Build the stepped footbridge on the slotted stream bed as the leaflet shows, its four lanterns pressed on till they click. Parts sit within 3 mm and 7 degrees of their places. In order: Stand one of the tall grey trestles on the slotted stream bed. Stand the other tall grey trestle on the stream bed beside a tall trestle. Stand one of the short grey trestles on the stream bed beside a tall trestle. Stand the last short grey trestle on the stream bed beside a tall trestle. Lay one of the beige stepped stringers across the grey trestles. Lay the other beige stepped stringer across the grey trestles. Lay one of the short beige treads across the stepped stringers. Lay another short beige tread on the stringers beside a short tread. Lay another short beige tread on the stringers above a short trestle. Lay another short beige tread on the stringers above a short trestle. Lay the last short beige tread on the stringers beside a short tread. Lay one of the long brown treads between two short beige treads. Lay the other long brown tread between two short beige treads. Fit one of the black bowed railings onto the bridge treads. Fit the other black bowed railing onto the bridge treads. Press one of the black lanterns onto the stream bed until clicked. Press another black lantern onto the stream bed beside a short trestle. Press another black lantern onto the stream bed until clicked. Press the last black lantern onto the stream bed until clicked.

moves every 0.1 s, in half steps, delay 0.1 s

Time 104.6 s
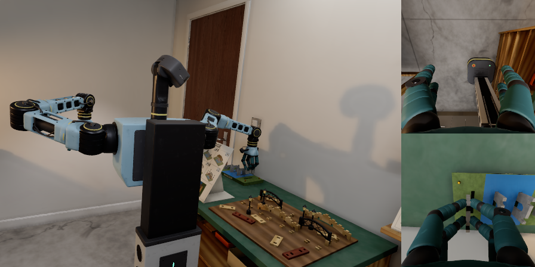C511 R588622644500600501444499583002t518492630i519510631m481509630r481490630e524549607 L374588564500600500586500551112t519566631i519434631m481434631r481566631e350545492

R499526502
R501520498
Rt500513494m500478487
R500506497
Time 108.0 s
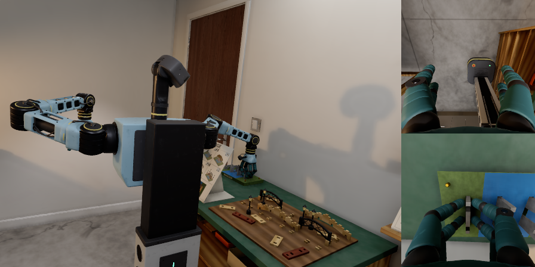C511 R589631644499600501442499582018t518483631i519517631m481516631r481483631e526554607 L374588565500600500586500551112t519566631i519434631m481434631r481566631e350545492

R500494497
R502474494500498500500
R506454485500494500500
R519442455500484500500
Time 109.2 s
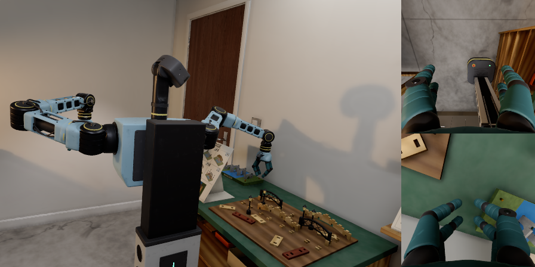C511 R607618608499600501413499548019t518482631i519518631m481518631r481482631e534542604 L374588564500600500586500551112t519566631i519434631m481434631r481566631e350545493

R564484364498452499500
R564484364498454499500
R566484365498454499500
R565484365500452500500
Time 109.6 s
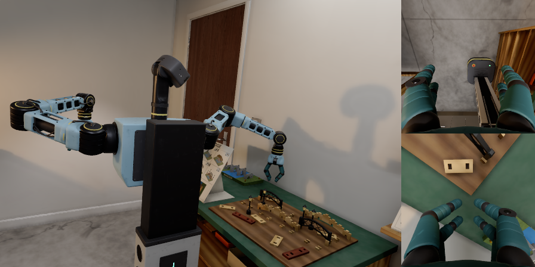C511 R616616589499600500404499527019t518482631i519518631m481518631r481482631e546540599 L374588564500600500586500551112t519566631i519434631m481434631r481566631e350545493

R565486365500452500500
R563486366501452498500
R564486364500452497500
R563484366500452497500
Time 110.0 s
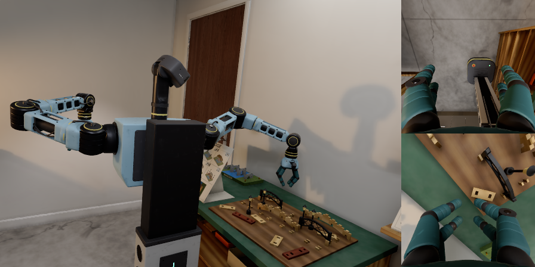C511 R627614568498600501400498501019t518482631i519518631m481518631r481482631e559542591 L374588564500600500586500551112t519566631i519434631m481434631r481566631e350545493

R565484365500452497500
R565486365498454499500
R564488367498454499500
R562498370500454497500
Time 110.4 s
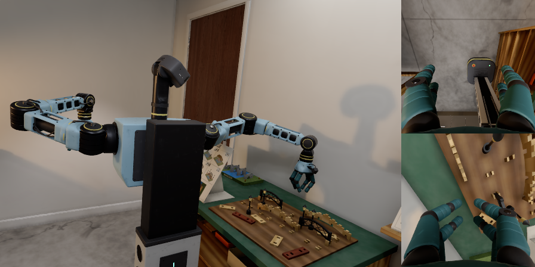C511 R637612547499600500403499474019t518482631i519518631m481518631r481482631e572549579 L374588564500600500586500551112t519566631i519434631m481434631r481566631e350545493

R558508379501458498500
R546526400501466498500
R533538425501474498500
R519540455
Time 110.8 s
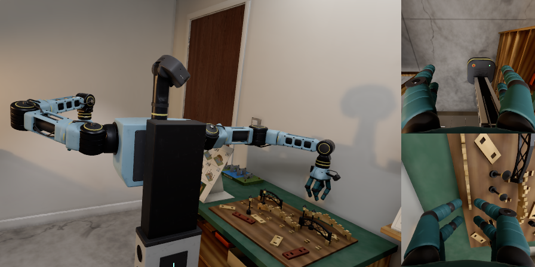C511 R646614528498600500412498453019t518482631i519518631m481518631r481482631e581560564 L374588564500600500586500551112t519566631i519434631m481434631r481566631e350545493

R511532478500492497500
R504520491
hold
hold
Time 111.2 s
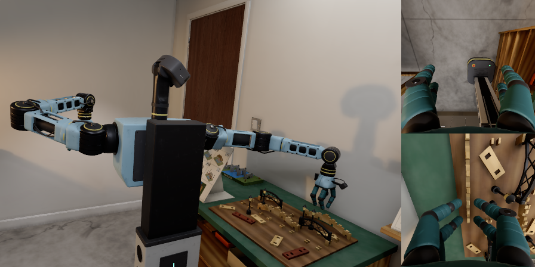C511 R648619524499600500414499449019t518482631i519518631m481518631r481482631e582562562 L374588564500600500586500551112t519566631i519434631m481434631r481566631e350545493

hold
hold
R498496499 L498496496
R498482499e500484500 L497482498e500484500
R498462499e500466500 L498464499e500466500
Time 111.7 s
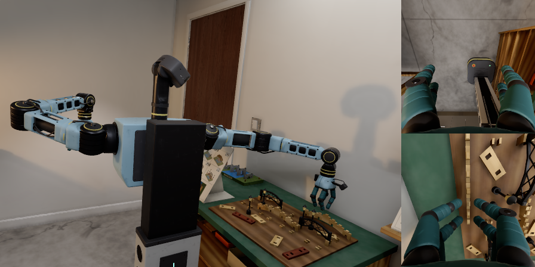C511 R648619524499600500414499449019t518482631i519518631m481518631r481482631e582561562 L374588564500600500586500551112t519566631i519434631m481434631r481566631e350544493

R500444497e500450500 L498446499e502448501
R500438497e500446500 L500440497e502444501
R500440497e500448500 L500440497e500448500
R500446497e500450500 L500446497e500450500
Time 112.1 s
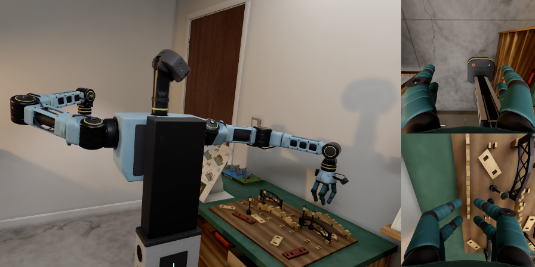C511 R648611524500600499414499449019t518482631i519518631m481518631r481482631e582553562 L374580564500600500586500551112t519566631i519434631m481434631r481566631e350536493

R498460499e501452498 L498460499e498454499
Re501466498
L498492496
hold
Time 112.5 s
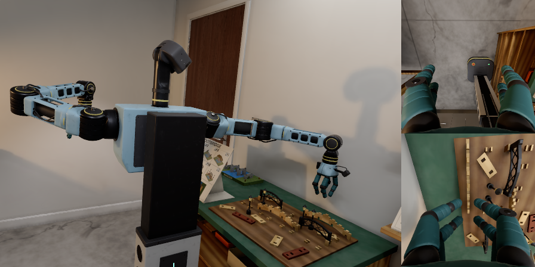C511 R648605524499600500414499449019t518482631i519518631m481518631r481482631e582547562 L374573565500600500586500551112t519566631i519434631m481434631r481566631e350530493

hold
hold
R500516497
R498540496
R498570496
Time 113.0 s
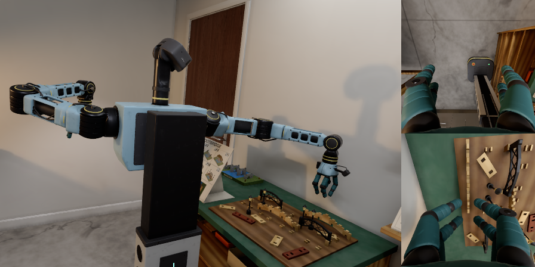C511 R648606524499600499414499449019t518482631i519518631m481518631r481482631e582547562 L374573564500600500586500551112t519566631i519434631m481434631r481566631e350530493

R498590496501500498500
R498598496
R500594497
R500578497
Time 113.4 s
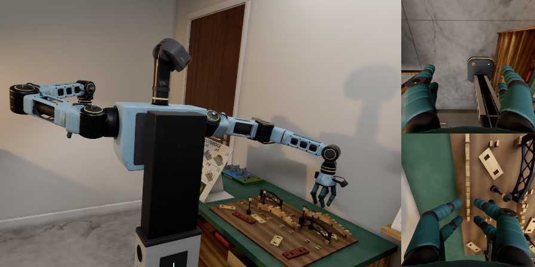C511 R648620524499600500414500449019t518482631i519518631m481518631r481482631e583551559 L374573564500600500586500551112t519566631i519434631m481434631r481566631e350530493

R498562499
R498544499
R498528499
R500514497
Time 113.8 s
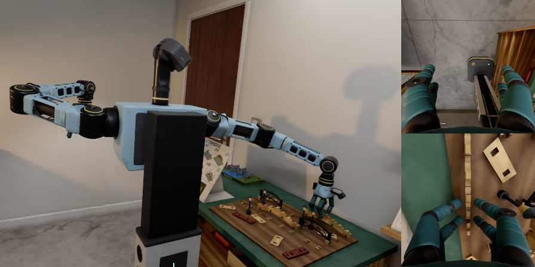C511 R648631524500600500414500449019t518482631i519518631m481518631r481482631e583554557 L374573564500600500586500551112t519566631i519434631m481434631r481566631e350530493

R500506497
hold
hold
hold
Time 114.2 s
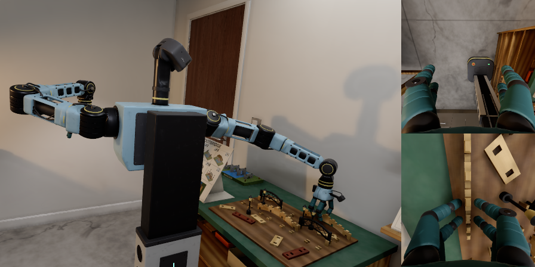C511 R648632524500600500414500449019t518482631i519518631m481518631r481482631e583555556 L374573564500600500586500551112t519566631i519434631m481434631r481566631e350530493

R498498499t500504500i500495500m500496500r500504500
hold
Rt500504500i500495500m500496500r500504500
Rt500504500i500495500m500496500r500504500
Rt500504500i500495500m500496500r500504500
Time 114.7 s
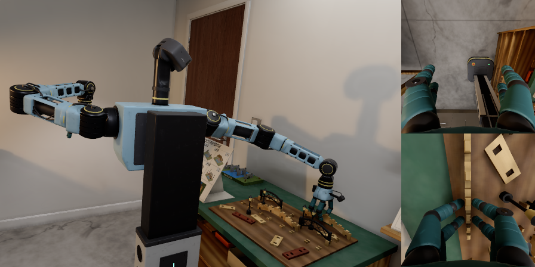C511 R648632524500600500414500449008t518487631i519512631m481513631r481487631e583555557 L374573564500600500586500551112t519566631i519434631m481434631r481566631e350530493

Rt500504500i500495500m500496500r500504500
Rt500505500i500497500m500496500r500504500
Rt500499500i500500499m500498500r500499500
Rt500505497i500490495m500492496r500508496
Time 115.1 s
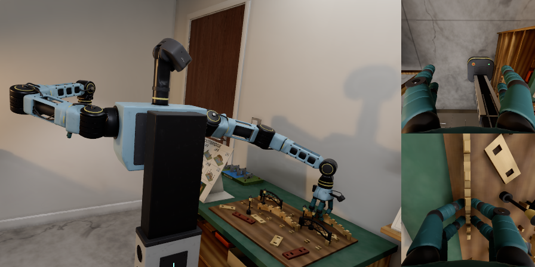C511 R648632524500600500414500449005t518489632i519511632m481511631r481489631e583555557 L374573564500600500586500551112t519566631i519434631m481434631r481566631e350530493

Rt500511494i500481490m500483491r500517492
Rt500516492i500476487m500478488r500523488
hold
hold
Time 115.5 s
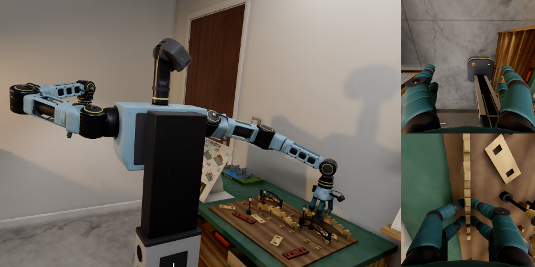C511 R648632524500600500414500449002t518490630i519509630m481509630r481491630e583555557 L374573564500600500586500551112t519566631i519434631m481434631r481566631e350530493

hold
R500492497
R500480497
R498468499
R498462499
R498464499
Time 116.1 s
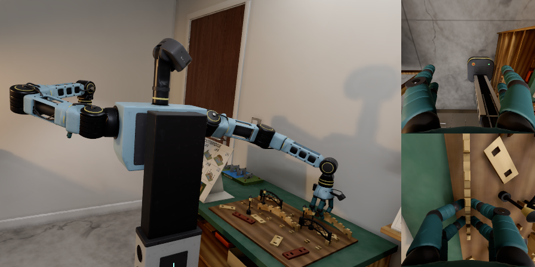C511 R648629524500600500414500449002t518490630i519509630m481509630r481491630e583553558 L374573564500600500586500551112t519566631i519434631m481434631r481566631e350530493

R500472497
R500482497
R498490496
hold
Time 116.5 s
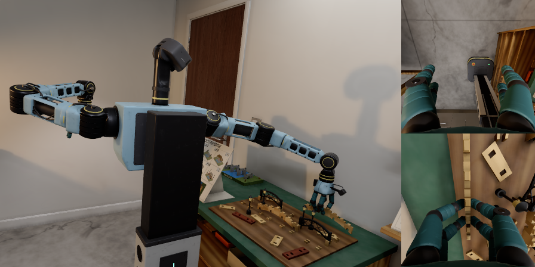C511 R648625524500600500414500449002t518490630i519509630m481509630r481491630e583552559 L374573564500600500586500551112t519566631i519434631m481434631r481566631e350530493

hold
hold
B501500500
B508500500
B520501500
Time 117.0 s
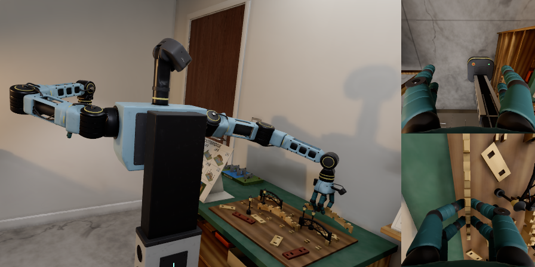C511 R648624524500600500414500449002t518490630i519509630m481509630r481491630e582552560 L374573564500600500586500551112t519566631i519434631m481434631r481566631e349530493

B535502500
B547503500
B553504500
B554504500
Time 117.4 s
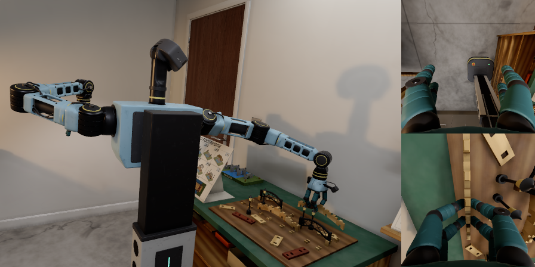C511 R640624536500600500414500449002t518490630i519509630m481509630r481491630e572552574 L366573577500600500586500551112t519566631i519434631m481434631r481566631e339530508

B549503500
B540502500
B526501500
B512501500
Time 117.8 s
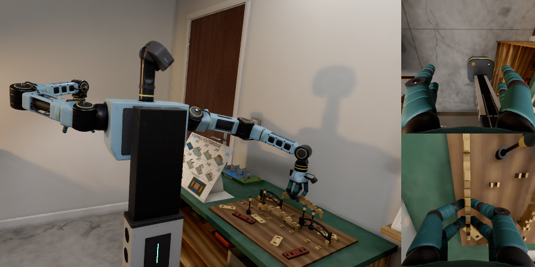C511 R629624553500600500414500449002t518490630i519509630m481509630r481491630e563552588 L354574594500600500586500551112t519566631i519434631m481434631r481566631e330530522

hold
hold
hold
hold
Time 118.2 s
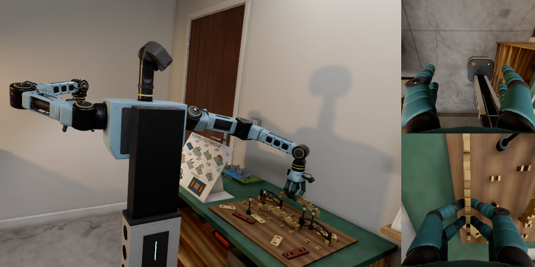C511 R629624553500600500414500449002t518490630i519509630m481509630r481491630e563552588 L354573593500600500586500551112t519566631i519434631m481434631r481566631e330530522

hold
hold
hold
hold
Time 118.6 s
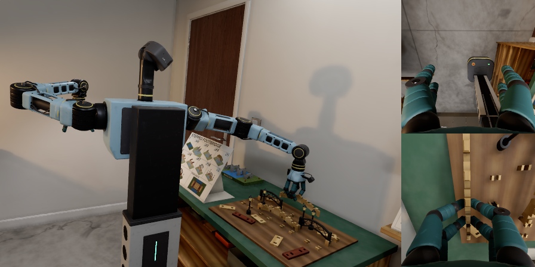C511 R628624554500600500414500449002t518490630i519509630m481509630r481491630e563552589 L354574594500600500586500551112t519566631i519434631m481434631r481566631e330530522

R494480508
R487462525
R473454562
R460462592
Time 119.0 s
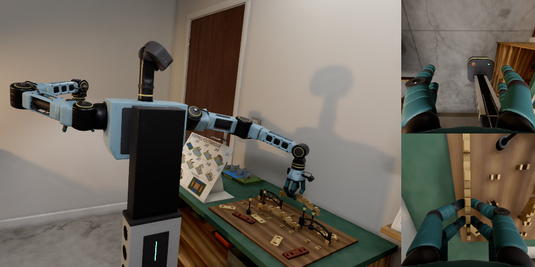C511 R627620557500600500414500449002t518490630i519509630m481509630r481491630e561548593 L354573594500600500586500551112t519566631i519434631m481434631r481566631e330530522

R450474616500498500500
R446482626
R444488632
R444490632500498503500
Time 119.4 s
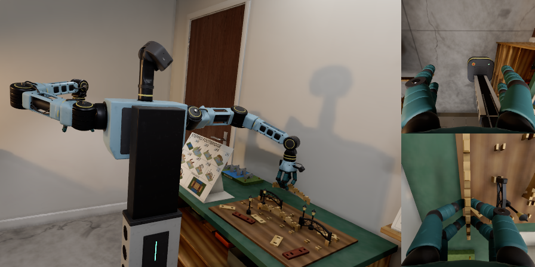C511 R619617577501600500414501448002t518490630i519509630m481509630r481491630e554534607 L354573594500600500586500551112t519566631i519434631m481434631r481566631e330530522

R444490632
R444490632500498503500
R444490632499498502500
R444490632
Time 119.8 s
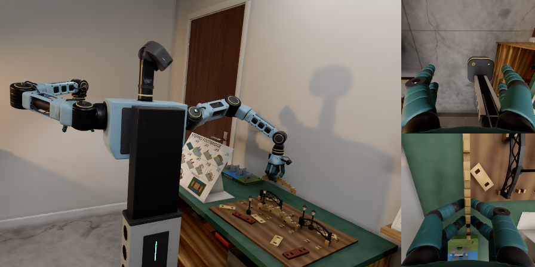C511 R611616596500600500415500448002t518490630i519509630m481509630r481491630e544525615 L354573594500600500586500551112t519566631i519434631m481434631r481566631e330530522

R444490629499498502500
R445490630500498503500
R444492629
R444492629502498501500
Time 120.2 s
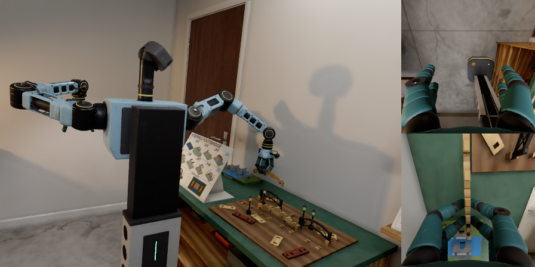C511 R602614617500600499415499447002t518490630i519509630m481509630r481491630e535521622 L354573594500600500586500551112t519566631i519434631m481434631r481566631e330530522

R444490629502498501500
R444490629
R445490630502498501500
R445490630
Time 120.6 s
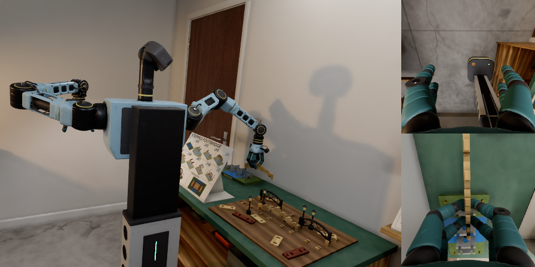C511 R593613639499600499416499446002t518490630i519509630m481509630r481491630e527521627 L354573594500600500586500551112t519566631i519434631m481434631r481566631e330530522

R446490629502498501500
R445492627
R446498621502498501500
R451506612502498501500
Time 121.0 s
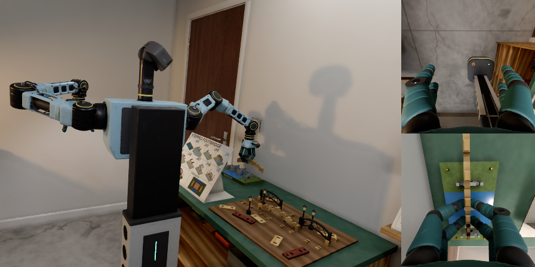C511 R584612663499600499416499445002t518490630i519509630m481509630r481491630e522526630 L354573594500600500586500551112t519566631i519434631m481434631r481566631e329530522

R462520586t500514494i500478489m500478488r500522488
R474532558
R487536530
R495534511
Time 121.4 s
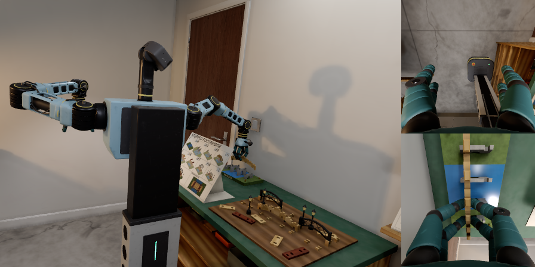C511 R578616674499600498417498445002t518490630i519509631m481509630r481491630e522533632 L354573594500600500586500551112t519566631i519434631m481434631r481566631e329530522

R499526502
R498518499
R500510497
hold
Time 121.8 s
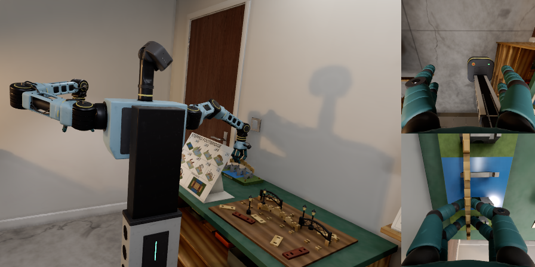C511 R578620675499600499417498445002t518490630i519509631m481509630r481491630e523536632 L354573594500600500586500551112t519566631i519434631m481434631r481566631e329530522

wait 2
R500498497
hold
R500500497
R498506496498500499500
